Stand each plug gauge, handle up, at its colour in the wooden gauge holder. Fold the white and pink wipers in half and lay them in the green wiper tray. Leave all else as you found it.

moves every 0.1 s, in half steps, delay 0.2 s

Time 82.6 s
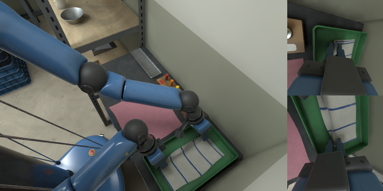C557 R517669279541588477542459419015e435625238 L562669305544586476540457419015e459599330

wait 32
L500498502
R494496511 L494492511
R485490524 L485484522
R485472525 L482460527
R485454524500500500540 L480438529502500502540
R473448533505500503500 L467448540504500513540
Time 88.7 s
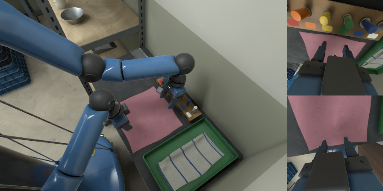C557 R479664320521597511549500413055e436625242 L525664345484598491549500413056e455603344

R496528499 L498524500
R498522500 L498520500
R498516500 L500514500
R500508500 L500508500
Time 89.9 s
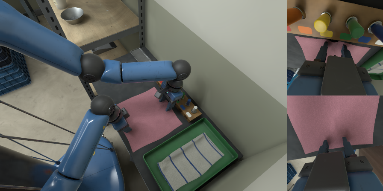C557 R478672320521597512549500413046e435625240 L524672345484598491549500413046e454603344

R500506498500500498490 L498506500502500498490
R500506498500500498490 L498504500502500498490
R500506500500500498490 L498504500500500498490
R500506498500500498490 L498504500500500498490
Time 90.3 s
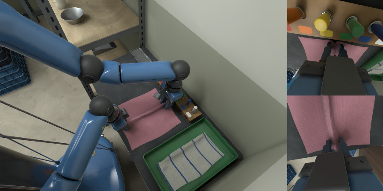C557 R478672320523596513549500413028e435625239 L524672345486599492549500413028e453604343

R500506498500500498490 L500504500500500498490
R500506498500500498490
R500506498500500498494 L498504500500500498491
L498504500502500498491
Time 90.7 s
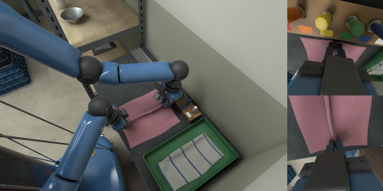C557 R478672320525596514549500413009e435625239 L524672345488599493549500413018e452605343

L498504500502500500491
R500506498500500500500
L500504500500500500492
hold
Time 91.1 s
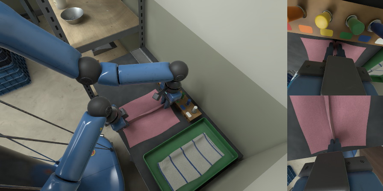C557 R478672320525596514549500413003e434625238 L524672345489599494549500413009e451606343

hold
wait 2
L498504500500500502495
hold
hold
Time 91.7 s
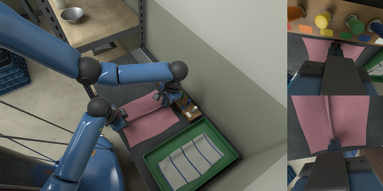C557 R478672320526596515549500413003e434625238 L524672345489599494549500413003e451606343

R500484498500500500500 L500482500497498493500
R500460498504500503500 L500456500495498485500
R500434500505498503500 L500434500494500480500
R500422498506498501500 L498422500495500476500
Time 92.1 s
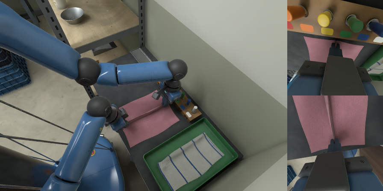C557 R479669320525596515549501413003e434625238 L524669345492599493549497413003e450607343

R501418496506500501500 L501416496495498475500
R506420491506500499500 L506418491495498473500
R521424476505500493500 L519424475498498471500
R535430458503500486500 L533430458500498471500
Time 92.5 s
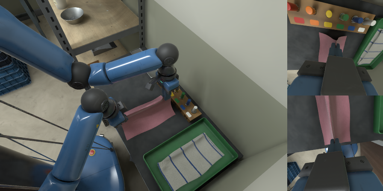C557 R479652319524595520549506413003e435625239 L524652345511599489548485414003e441613343

R547442440498502481500 L547442440501498474500
R557456428496502481500 L557454428500498478500
R563468421493502482500 L564466423500498482500
R566478417491502484500 L567478422499498484500
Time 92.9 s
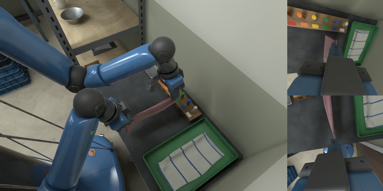C557 R487638309534592521549502413003e434625237 L532638334531595489546475414003e440614340

R568490418490502490500 L565488419499498485500
R568498418487504493500 L565496419498500487500
R566502417487504495500 L565500419498500489500
R566504417487502495500 L565502421498500489500
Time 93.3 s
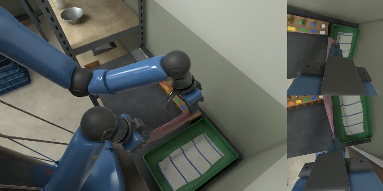C557 R502634291542589515548492413003e431625234 L547634317541591489544470415003e447609333

R568504418487502495500 L565502419498500489500
R568504418489504496500 L565504419498498489500
R565506419489504496500 L565504421498498489500
R562504423488502498500 L562502427498500489500
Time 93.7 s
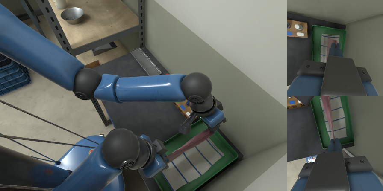C557 R516635273545589506546482413003e431625236 L561635299547587488542466416003e456601325

R552504435488502498500 L551500439500500492500
R538502453 L537500456499500494500
R519502475494502499500 L521500478
R505500493
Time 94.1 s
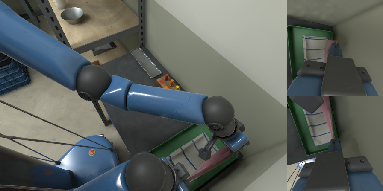C557 R529636258547588499545475414003e435625238 L573635284552584488540463416003e465588316

hold
hold
R500522500 L500520500495500493500
R500544500498500502500 L500542500492500488500
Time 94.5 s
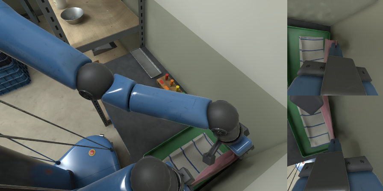C557 R530635256547588497544473414003e437625239 L575635282553584488540462416003e468584314

R492552511495502503500 L494554511492502490500
R485550524493502507500 L487550524493504496500
R476542538492502509500 L476542540494502509500
R470532549494502511500 L471532551496502518500
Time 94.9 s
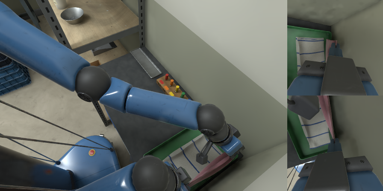C557 R529645257546589494544472414003e434625238 L574644283558580483537456418003e464589317

R469532553492502511500 L469534551498502518500
R472536549490502508500 L472538549499502516500
R473540544491502506500 L473540544498502512500
R476542538491502504500 L476542538498502510500
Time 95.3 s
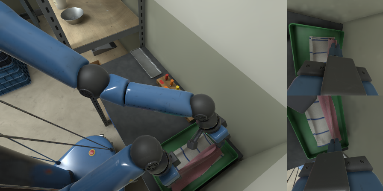C557 R523653268539591488544470416003e434625238 L568653294548585480540458418003e462594323

R479542534489502502500 L479542534497502505500
R482542529490502500500 L482542531495502503500
R483538525490502498500 L485538525
R485532522492502498500 L488532520498500502500
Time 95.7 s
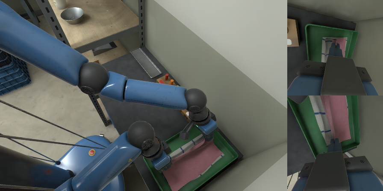C557 R518662276537591480544464418003e435625239 L563662302543588477541459419003e460597328

R491518513 L493518513
hold
R500500500 L500498500
hold
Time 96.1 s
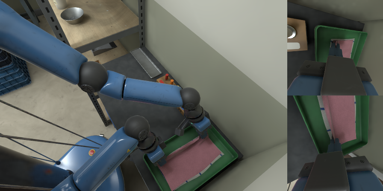C557 R516668280538589475542460419003e436625240 L561668306542588476542458419003e459599330

R500500500498500500512 L500500500500500500512
hold
hold
hold
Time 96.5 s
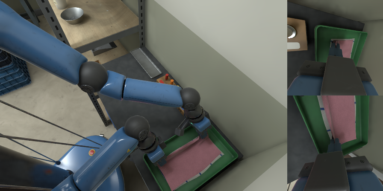C557 R516668280538589475542459419003e436625240 L561668306541588476542458419005e459599330

hold
hold
R498498500 L498498500
R494496509 L492494511
R488494518 L487484522
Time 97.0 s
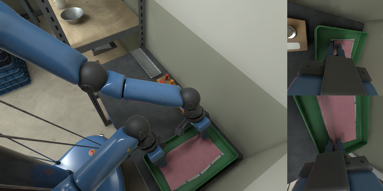C557 R516668280538589475542459419015e436625240 L561668306542588476542458419015e459599330

R488486520 L485462525
R490476518 L483440525500500500540
R489458516 L465438540507498504540
R483446515502500502540 L446448556515498505540
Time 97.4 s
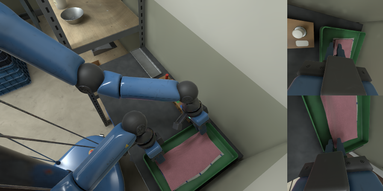C557 R514665283538589474542459419015e437625241 L558661310542588476541458419015e455603332

R471450511509498504540 L430458565519498506536
R460464506520496504540 L423464568523496509540
R450474504524496505534 L418474565523496509540
R450480504525496505540 L411486560523496507536
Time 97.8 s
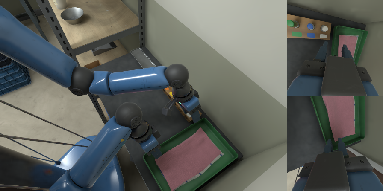C557 R509655286536591480544464418029e437625242 L546650323539591486544469416055e445610335

R463488513525496505540 L406500552521496506500
R479494522525496505529 L403510546521496508500
R492500529525496505500 L402516543521496508500
R500502533524496505500 L402520540519496506500
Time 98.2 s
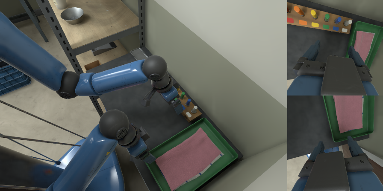C557 R500651288534594499548482414086e431625234 L526648335535594502548484414094e432618337

R503502527520498504500 L416518532515498505500
R502502521514498503500 L434514523511498506500
R502502511508498502500 L463510513507498504500
L487504504
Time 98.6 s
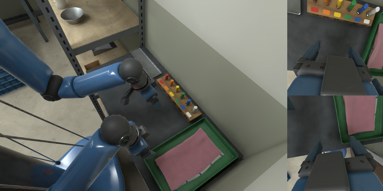C557 R500652294530594515550498413094e429625233 L506651343531594515550497414094e415623338

R500500500 L500500500
hold
hold
hold
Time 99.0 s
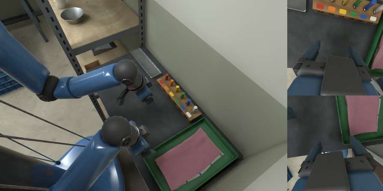C557 R500652295530594517550500414094e429625233 L503652344530594517551500414094e411624338

hold
hold
hold
hold
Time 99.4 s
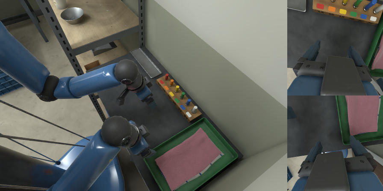C557 R500652295530594517550500414094e429625233 L503652344530594517551500414094e411624338

hold
hold
hold
hold
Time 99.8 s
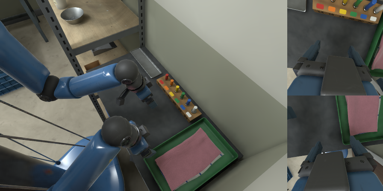C557 R500652295530594517550500414094e429625233 L503652344530594517551500414094e411624338

done
